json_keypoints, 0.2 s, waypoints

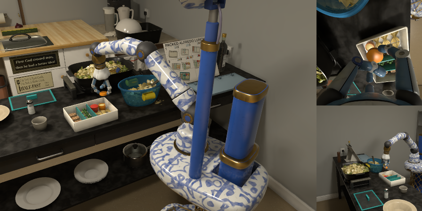R 652 -8 966, 4 -15 -99, -36 92 -16, 48, tips 0 29 102, 27 17 146, -30 19 147. Base. Camera -475 915 1690, 54 -68 -50, -77 -64 2
{"arm": {"points": [646.8, 10.3, 1084.5, 663.9, -39.1, 971.3, 639.2, 23.0, 960.7], "thumb": [0.0, 28.5, 102.0], "index": [26.7, 16.8, 146.3], "middle": [-29.8, 19.0, 147.3]}, "base": [0.0, 0.0, 0.000]}

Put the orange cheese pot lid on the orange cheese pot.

{"arm": {"points": [667.3, 5.1, 1047.1, 683.1, -37.4, 932.9, 663.3, 10.7, 924.4], "thumb": [0.0, 28.6, 101.9], "index": [20.7, 16.0, 145.0], "middle": [-24.2, 18.5, 146.2]}, "base": [-0.1, 0.2, 0.000]}
